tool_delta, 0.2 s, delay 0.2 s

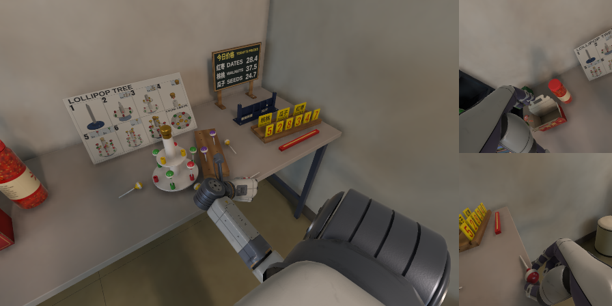R 60 613 536, 6 64 76, 100 0 -9, 12, tips 15 28 125, 15 67 126, 6 43 74, -10 41 66, -22 39 60. L -482 84 237, 0 100 0, 75 0 -66, 96, tips 15 12 123, 21 -106 124, 4 -106 125, -13 -107 122, -28 -104 102. Base. Head -48 42. Camera 631, 0 66 75, 100 0 0

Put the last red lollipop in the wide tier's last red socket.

R510500489500500500488t501508498i501491498m500500496r500500496l501500497 L500500500 B500500500 E501500
